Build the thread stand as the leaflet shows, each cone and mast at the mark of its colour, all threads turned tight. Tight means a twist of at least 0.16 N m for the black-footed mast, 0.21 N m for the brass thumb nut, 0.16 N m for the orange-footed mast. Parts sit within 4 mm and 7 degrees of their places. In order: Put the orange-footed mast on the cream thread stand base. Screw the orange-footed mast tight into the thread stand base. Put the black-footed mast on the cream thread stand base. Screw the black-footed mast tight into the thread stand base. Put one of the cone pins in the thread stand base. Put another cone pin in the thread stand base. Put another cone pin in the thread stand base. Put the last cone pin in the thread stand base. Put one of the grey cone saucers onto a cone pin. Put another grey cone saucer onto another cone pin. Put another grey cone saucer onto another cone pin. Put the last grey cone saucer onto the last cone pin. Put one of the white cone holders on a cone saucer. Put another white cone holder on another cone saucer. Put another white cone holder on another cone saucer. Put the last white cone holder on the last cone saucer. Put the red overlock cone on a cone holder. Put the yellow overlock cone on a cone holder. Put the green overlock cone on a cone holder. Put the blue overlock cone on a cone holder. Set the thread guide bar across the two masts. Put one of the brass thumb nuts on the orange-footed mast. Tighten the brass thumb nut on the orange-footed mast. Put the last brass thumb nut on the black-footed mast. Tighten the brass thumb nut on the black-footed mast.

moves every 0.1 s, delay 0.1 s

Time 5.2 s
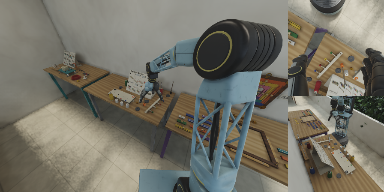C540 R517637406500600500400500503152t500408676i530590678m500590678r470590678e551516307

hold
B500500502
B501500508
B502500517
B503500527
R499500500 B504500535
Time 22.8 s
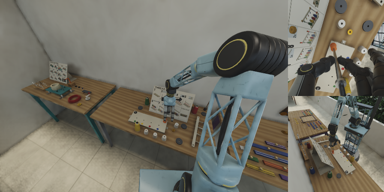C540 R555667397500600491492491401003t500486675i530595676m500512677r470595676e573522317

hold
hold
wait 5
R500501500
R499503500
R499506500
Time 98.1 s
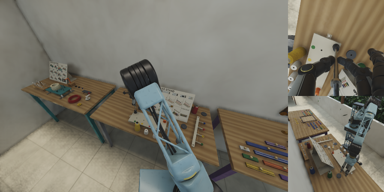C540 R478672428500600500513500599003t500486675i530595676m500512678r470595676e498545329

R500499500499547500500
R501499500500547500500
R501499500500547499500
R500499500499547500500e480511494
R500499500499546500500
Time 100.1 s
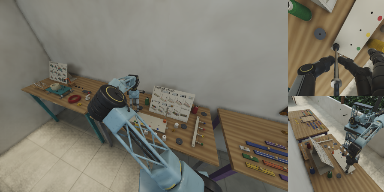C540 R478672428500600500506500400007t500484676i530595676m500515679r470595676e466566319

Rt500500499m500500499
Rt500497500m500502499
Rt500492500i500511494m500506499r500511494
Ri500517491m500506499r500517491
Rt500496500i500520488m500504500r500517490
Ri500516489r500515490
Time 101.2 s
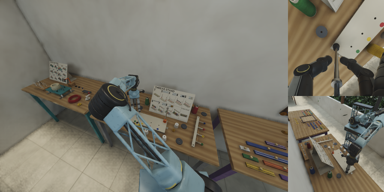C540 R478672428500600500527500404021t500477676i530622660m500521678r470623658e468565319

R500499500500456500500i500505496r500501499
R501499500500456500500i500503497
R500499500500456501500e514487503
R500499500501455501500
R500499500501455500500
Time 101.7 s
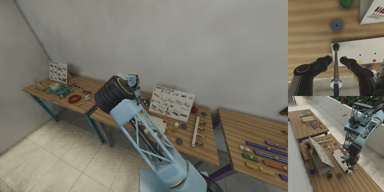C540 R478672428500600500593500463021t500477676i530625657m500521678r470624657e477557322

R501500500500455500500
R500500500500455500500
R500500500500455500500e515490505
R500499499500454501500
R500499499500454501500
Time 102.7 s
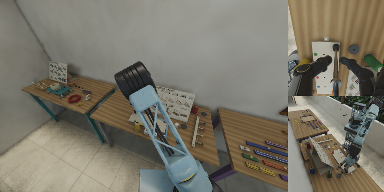C540 R478672428500600500521500598021t500477676i530625657m500521678r470624657e495546328

R500500500500453500500
R501500500500453500500e516495507
R501500500500453500500
R500500500500453501500
R500499500500453501500
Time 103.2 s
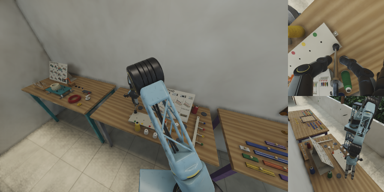C540 R478672428500600500444500583021t500477676i530625657m500521678r470624657e503544331

R501499500500453500500
R500500500500452500500e515498506
R500500500500452500500
R500499500500453500500
R501499500500453500500
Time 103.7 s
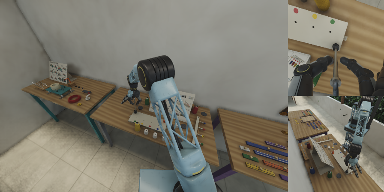C540 R478672428500600500400500507021t500477676i530625657m500521678r470624657e513542335

R501500500500453500500
R500500500500453500500
R500500500500453500500e516501507
R500500500500453501500
R500500500500453501500
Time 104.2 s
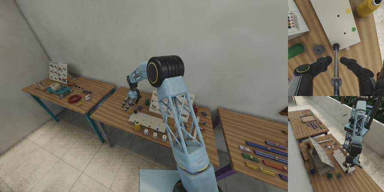C540 R478672428500600500439500421021t500477676i530625657m500521678r470624657e524542340

R501500500500452500500
R500500500500452500500e515503507
R500500500500453500500
R500500500500455500500
R501500500500469500500
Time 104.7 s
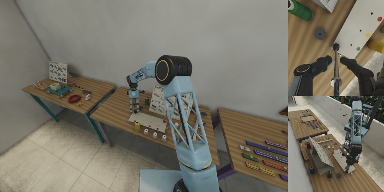C540 R478671428500600500516500401021t500477676i530625657m500521678r470624657e532543344

hold
hold
hold
R500500500500500500500
R500501500
Rt500503500m500497500
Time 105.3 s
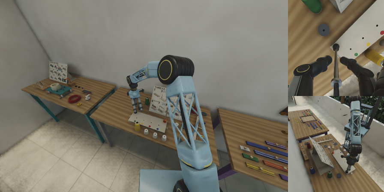C540 R478672428500600500534500406021t500477676i530625657m500521678r470624657e534544345

Rt500505500m500495500
Rt500505500
Rt500505500m500495500
Rt500505500m500495500
Rt500505500m500495500
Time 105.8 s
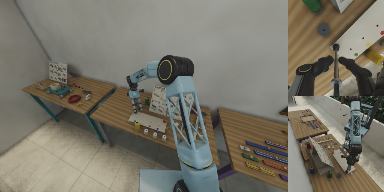C540 R478672428500600500534500406011t500482676i530625657m500516678r470624657e535544345

Rt500502500m500500499
Rt500509496i500497503m500485493r500498502
Rt500518491i500493506m500471485r500495504
Rt500526486i500493506m500461477r500493506
R500499500500506500500i500492506r500492506
R500499500500517500500i500492506r500492506
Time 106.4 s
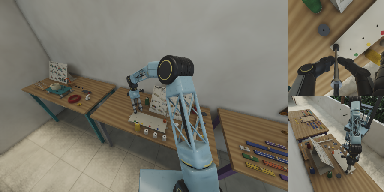C540 R478672428500600500534500406003t500486675i530619662m500513677r470620660e535544345

R500499499500529500500i500492506r500492506
R500499499500540500500i500492505r500492505
R500499500500546500500i500492505r500492505
R500499500500547500500i500492505r500492505e480496490
R500499500500547500500i500492505r500492505
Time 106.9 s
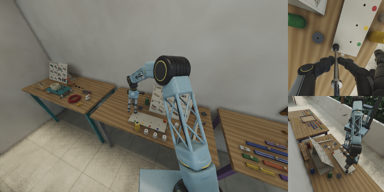C540 R478672428500600499476499403003t500486675i530607670m500513677r470608669e529543343

R499499500500547500500i500493504r500492504
R500499500500547500500i500496502r500491504
R500499500500547499500
R499499500500547499500i500498501
R500499500500547500500
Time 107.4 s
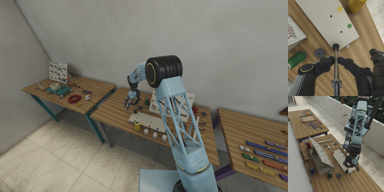C540 R478672428500600499409499458003t500486675i530599675m500512677r470596675e519542338

R500499500500546500500e480500491
R500499500500546499500
R499499500500547499500
R500499500500547500500
R500499500500547500500
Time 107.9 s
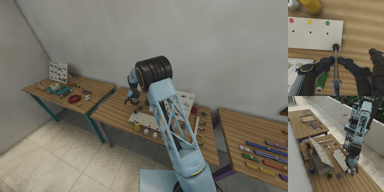C540 R478672428500600500410500544003t500486675i530598676m500512677r470595676e510542334

R500499500500547500500
R500499501500547500500e480505492
R500499500499547500500
R500499500499547499500
R500499500500547499500
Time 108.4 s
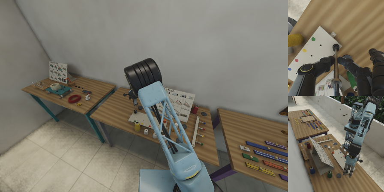C540 R478672428499600500477500597003t500486675i530598676m500512677r470595676e500544330

R500499500500547500500
R500499500500547500500e481508493
R501499500499547500500
R500499500500547500500
R501499500500547500500
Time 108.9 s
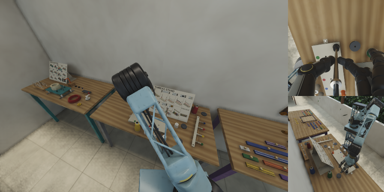C540 R478672428500600500569500573003t500486675i530598676m500512677r470595676e489549326

R500499500499547500500e479511493
R500499500499546500500
R500499500500545499500
R501499500500545499500
R500499500500545500500
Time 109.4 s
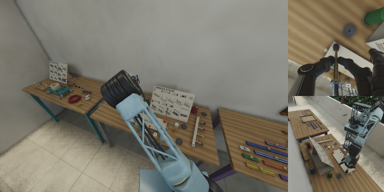C540 R478672428500600500600500494003t500486675i530598676m500512677r470595676e478555322

R500499500500545500500e484513495
R500499499500545500500
R500499500500545500500
R500499500500545501500e485514496
R500499500499545500500
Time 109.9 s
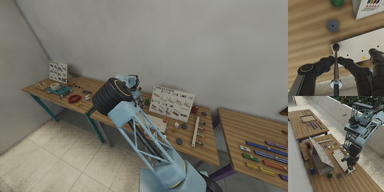C540 R478672428500600500568500426003t500486675i530598676m500512677r470595676e472560320

R500499499499540500500
R500499500500532500500t500524488i500499500m500464480
R500498500500521500500t500512495m500482492
R500499500500509500500t500499500i500501500m500499500
R500499500i500501500m500501500
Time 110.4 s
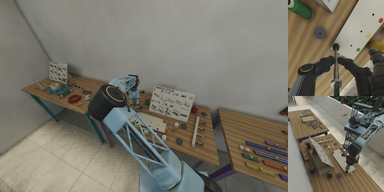C540 R478672428500600500508500400004t500486675i530596676m500513677r470595676e466566319

Rt500499500
Rm500500499
Rt500499499i500501499m500500499r500502499
Rt500494499i500505497m500504499r500505498
Rt500493500i500515491m500506500r500515492
Ri500516490r500517491
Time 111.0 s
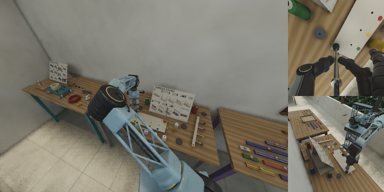C540 R478672428500600500507500400010t500483675i530599675m500516677r470597675e466566319

Rt500497501i500516489m500502501r500516490
R500500500500489500500i500513490r500514490e501499500
R500500500500471500500i500510492r500511491
R501499500500460500500r500508493
R501499499500456500500i500503497
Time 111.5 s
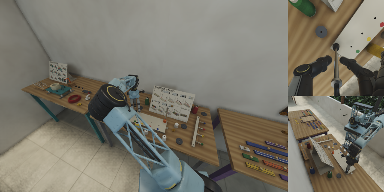C540 R478672428500600500527500404020t500477676i530621660m500520678r470620661e468565319

R500499499501456501500e513486502
R499500499501456501500i500501499r500501499
R500500500500455500500r500501500
R501499500500455500500
R500499500500455500500
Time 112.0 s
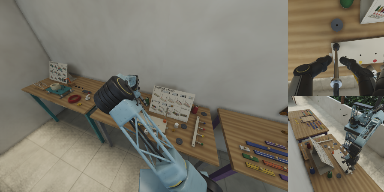C540 R478672428500600500590500456020t500477676i530625657m500520678r470625656e475558321

R500499499501455500500e515488504
R500499500501454501500
R500500500500454501500
R501499500500455500500e515491506
R500499500500455500500
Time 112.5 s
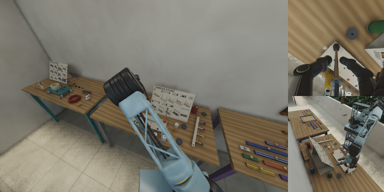C540 R478672428500600500588500547020t500477676i530625657m500520678r470625657e486550325

R500499499500455500500
R501500500500455500500
R500500500500455501500
R500499500500454501500e517494505
R501499500501453500500
